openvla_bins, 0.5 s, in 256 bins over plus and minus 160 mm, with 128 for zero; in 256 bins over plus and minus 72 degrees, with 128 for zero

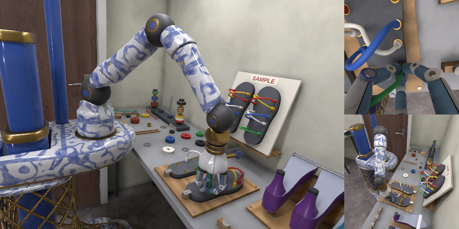R 119 239 616, -4 91 40, -18 39 -90, 4, tips 0 -10 147, 8 4 146, -9 3 145. Base. Camera 451, 9 -95 -29

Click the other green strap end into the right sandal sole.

131 102 120 128 128 127 28 128 116 130 139 135 131 117 134 132 128 128 128
